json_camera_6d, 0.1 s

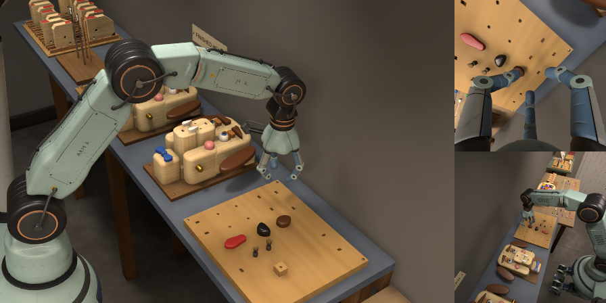R 127 56 1329, -1 80 60, 79 -36 50, 46, tips 0 -28 147, 32 18 147, -25 14 147. Base. Camera 957, 2 -80 -59
{"arm": {"position": [0.127, 0.056, 1.329], "rotation": [-0.612, -0.481, 0.628, 0.791, -0.357, 0.498], "gripper": 0.046, "thumb": [0.000, -0.028, 0.147], "index": [0.032, 0.018, 0.147], "middle": [-0.025, 0.014, 0.147]}, "base": [0.000, 0.000, 0.000]}

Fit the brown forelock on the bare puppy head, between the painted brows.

{"arm": {"position": [0.142, 0.105, 1.322], "rotation": [-0.563, -0.498, 0.660, 0.826, -0.321, 0.463], "gripper": 0.040, "thumb": [0.000, -0.024, 0.146], "index": [0.028, 0.016, 0.146], "middle": [-0.019, 0.011, 0.145]}, "base": [0.000, 0.000, 0.000]}
